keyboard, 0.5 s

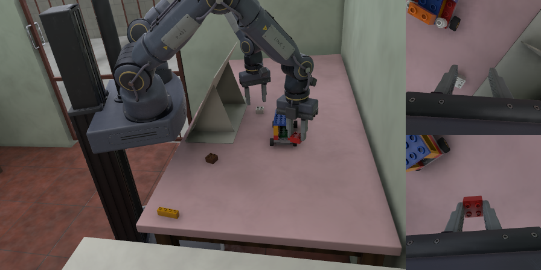R 216 560 898, 0 100 0, 80 0 -61, 30. L 133 579 1222, 0 100 0, -98 0 -18, 53. Base. Camera 1417, -7 50 86, 99 14 0

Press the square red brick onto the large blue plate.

R> a3 r19 w131 q18 x30 L> a1 f1 w2
